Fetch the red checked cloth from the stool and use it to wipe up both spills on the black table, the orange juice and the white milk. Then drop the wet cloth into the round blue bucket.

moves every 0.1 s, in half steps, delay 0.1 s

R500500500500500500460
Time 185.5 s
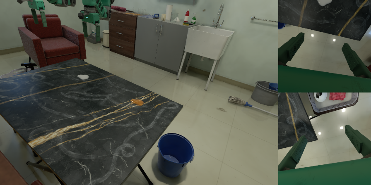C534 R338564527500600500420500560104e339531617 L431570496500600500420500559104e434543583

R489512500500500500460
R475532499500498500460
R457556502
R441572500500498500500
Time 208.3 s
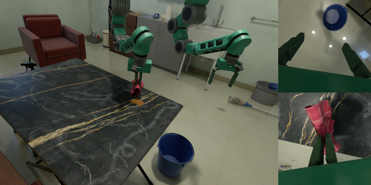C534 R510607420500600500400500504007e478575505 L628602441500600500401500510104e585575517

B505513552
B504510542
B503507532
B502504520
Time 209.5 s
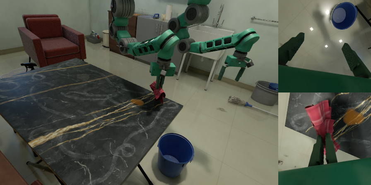C534 R534607415500600500401500486007e489575492 L646602456500600500400500493104e592575525

hold
hold
R485510484
R468520465
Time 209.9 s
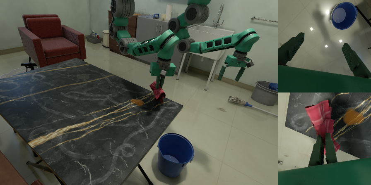C534 R533607414500600500401500486007e489575492 L647602456500600500400500493104e592575525

R450534450
R439544446
R438554459
R443556475
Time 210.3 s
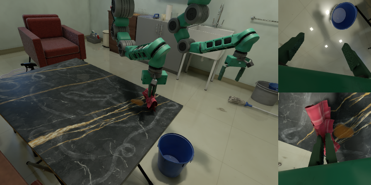C534 R521616404500600500401500486007e487579488 L646602456500600500400500493104e592575525

R447556487
R450552493
R441536498
R434518506
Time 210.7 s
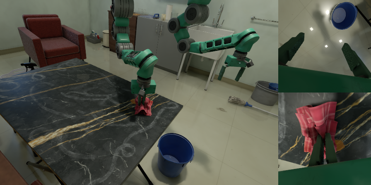C534 R510626402501600500401501486007e483583491 L647602456500600500400500493104e592575525

R434512525
R441510545
R474510561e485504554
R509510565e492502552
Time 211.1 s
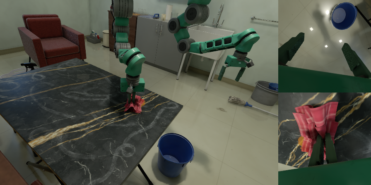C534 R499626409501600499401501486007e479585500 L646603456500600500400500493104e592575525

R541508557e497502537
R561508543e501504520
R573508526e509504499
R578508509e515502482
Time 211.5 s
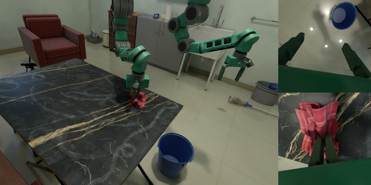C534 R510626417500600499401499486007e480585504 L646603456500600500400500493104e592575525

R574508488e520498467
R563508472
R533508455
R501508445
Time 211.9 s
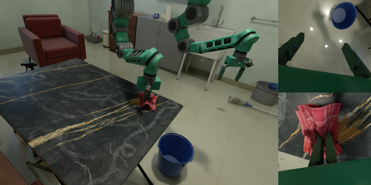C534 R521626411500600500401500486007e484584496 L646602456500600500400500493104e592575525

R467506450
R441508462
R428508481
R424508498
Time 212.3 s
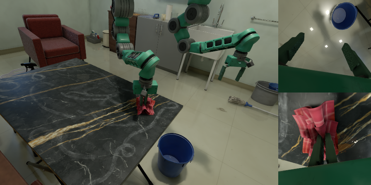C534 R512626402501600500401501486007e483584491 L647602456500600500400500493104e592575525

R427508519
R439508535
R468508552
R503508563
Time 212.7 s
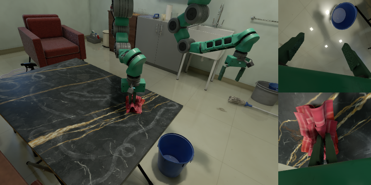C534 R500626408501600499401501486007e480585499 L646602456500600500400500493104e592575525

R537508558
R560508545
R573508526e508498501
R577508511e514496486
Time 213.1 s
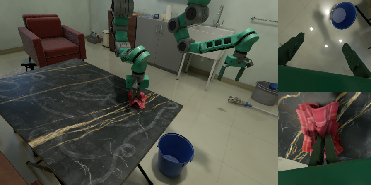C534 R510626416500600499401499486007e480586504 L646603456500600500400500493104e592575525

R572508490e520496467
R561508471
R531506454
R496506446
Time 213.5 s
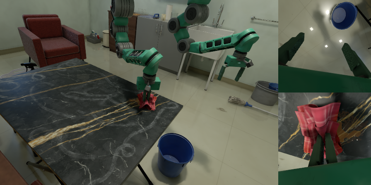C534 R521626411500600500401500486007e484584495 L646602456500600500400500493104e592575525

R462508452
R437508467
R426508486
R425508503
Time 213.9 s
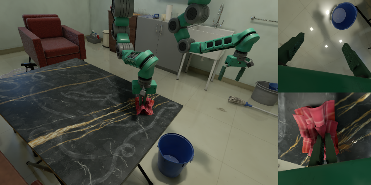C534 R510626403501600500401501486007e483584492 L647602456500600500400500493104e592575525

R434508525
R448508543
R484508558
R519508560
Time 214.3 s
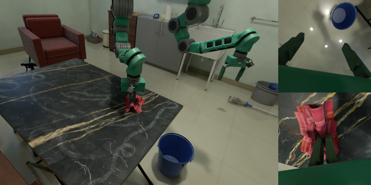C534 R500626408501600499401501486007e480585497 L646602456500600500400500493104e592575525

R550508550
R569508533e506498508
R577508515e512496490
R575508497e518498474
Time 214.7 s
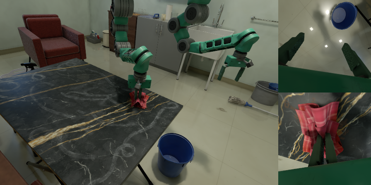C534 R512626416499600499401499486007e481585503 L646603456500600500400500493104e592575525

R560506475e523498459
R540506459e521494452
R503508450
R466508452
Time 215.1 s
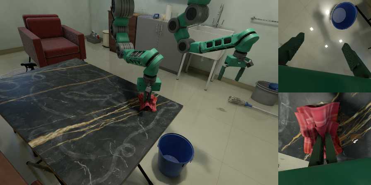C534 R520626408500600500401500486007e485584494 L647602456500600500400500493104e592575525

R438508465
R427508484
R425508507
R432508524
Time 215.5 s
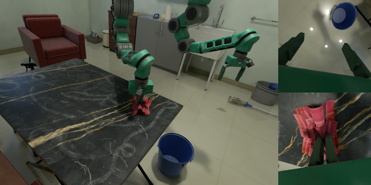C534 R507626404501600499401501486007e482584493 L647602456500600500400500493104e592575525

R457508544
R488508557
R525508556
R554508545
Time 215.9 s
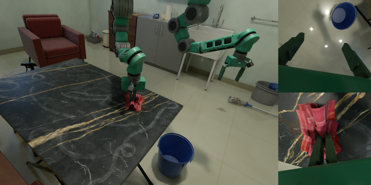C534 R503626412500600499401500486007e479586502 L646603456500600500400500493104e592575525

R573508528
R577508511
R570506489e520494469
R555508471e524490457
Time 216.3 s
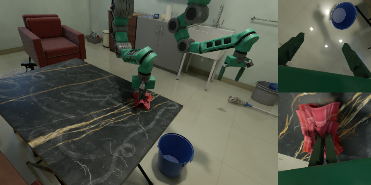C534 R517626414500600500401500486007e482585500 L646603456500600500400500493104e592575525

R520508456e517492457
R483506452e506496464
R450508461e495498479
R432508476e487500495
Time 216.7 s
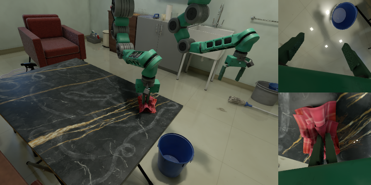C534 R515626405501600500401501486007e484584492 L647602456500600500400500493104e592575525

R426508499e483502513
R430508517e482502527 Le500502500
R452508538
R481508553
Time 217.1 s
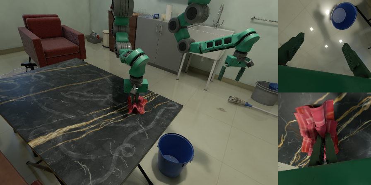C534 R503626406501600499401501486007e481584495 L647602456500600500400500493104e592575525

R519508554
R550508545
R570508529
R576508512
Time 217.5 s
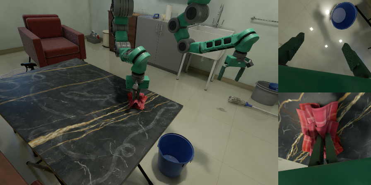C534 R509626415500600499401499486007e480585503 L646603456500600500400500493104e592575525

R569508491
R557506476
R536506481
R515508493
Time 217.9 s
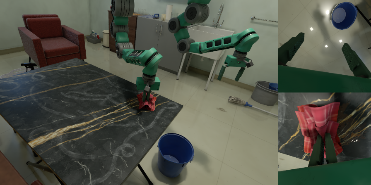C534 R520626411500600500401500486007e484585496 L646602456500600500400500493104e592575525

hold
hold
hold
R491506484
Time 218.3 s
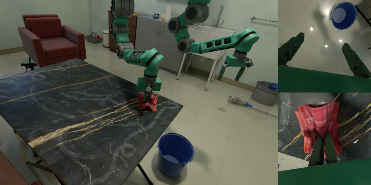C534 R521626411500600499401500486007e484585496 L646603456500600500400500493104e592575525

R477506469
R458508464
R440508472
R429508491
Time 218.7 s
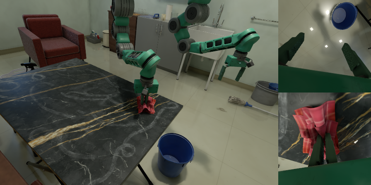C534 R515626405501600500401501486007e484584493 L647602456500600500400500493104e592575525

R429508509
R446508527
R467508544
R501508549
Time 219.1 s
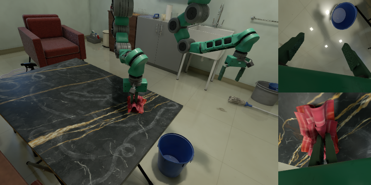C534 R502626408501600499401501486007e480585499 L646602456500600500400500493104e592575525

R533508550
R557508542
R567506532
R568496529
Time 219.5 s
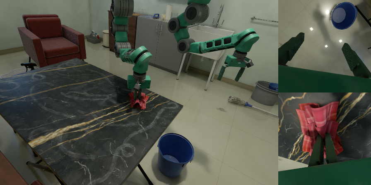C534 R511626416500600499401500486007e480586503 L646603456500600500400500493104e592575525

R568482531
R563456527
R556436520
R560430511
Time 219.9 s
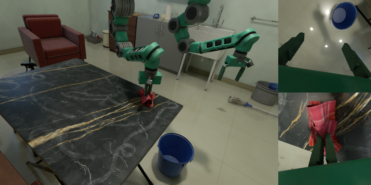C534 R524618421500600500401500486007e483584501 L647602456500600500400500493104e592575525

R562438505
R554450502
R540464501
R521480501
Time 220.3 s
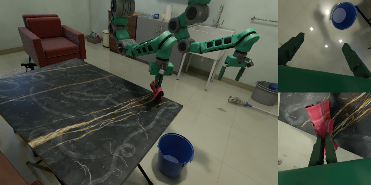C534 R535607422500600500401500486007e488578497 L647602456500600500400500493104e592575525

hold
hold
hold
hold
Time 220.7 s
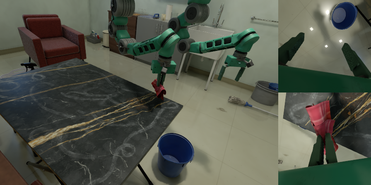C534 R536606422500600500401500486007e488577496 L646602456500600500400500493104e592575525

hold
hold
hold
hold
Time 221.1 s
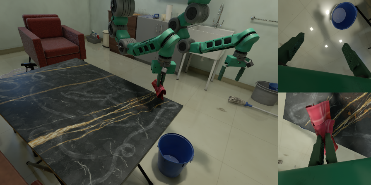C534 R536607422500600500401500486007e488577496 L646602456500600500400500493104e592575525

hold
hold
R485508482
R467518463
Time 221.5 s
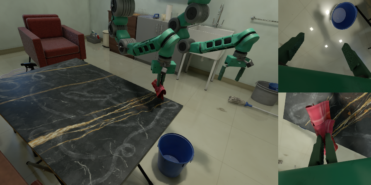C534 R535607421500600500401500486007e488578496 L647602456500600500400500493104e592575525

R448528443
R436534435
R435542445
R441546462
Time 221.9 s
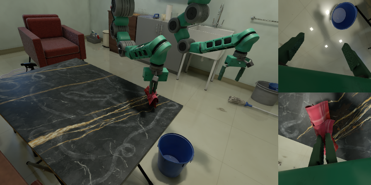C534 R524613410500600500401500486007e487580492 L646602456500600500400500493104e592575525

R450548480
R455548488
R457544495
R455538496
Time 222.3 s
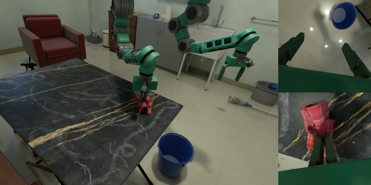C534 R514623405500600500401500486007e484584491 L647602456500600500400500493104e592575525

R446524502
R442510509
R441510523
R449510535
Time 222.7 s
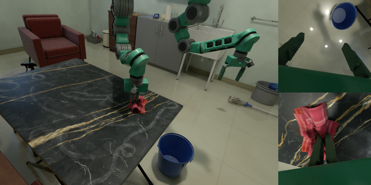C534 R502626406501600499401501486007e480587497 L647602456500600500400500493104e592575525

R474508550
R501508558
R528508552
R547508542
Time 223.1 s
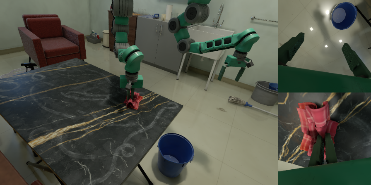C534 R500626416500600499401500486007e478588505 L646603456500600500400500493104e592575525

R558508529
R565508519
R567508509
R565508498
